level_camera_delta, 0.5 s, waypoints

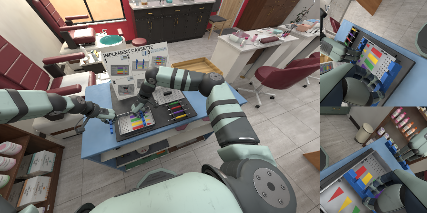R -106 531 325, 18 98 3, -92 18 -35, 7, tips 13 30 105, 20 50 105, 5 50 105, -8 36 47. L -265 509 268, -23 97 5, -92 -21 -33, 7, tips 13 -30 105, 20 -50 105, 6 -50 105, -8 -36 47. Base. Camera 595, 0 81 59, 100 0 0

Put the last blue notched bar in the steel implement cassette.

R498507503500500500493t501512496i499494498m500494497r500500500 L500500500500500500493t500489496i499505498m500506498r500500500 B500500500
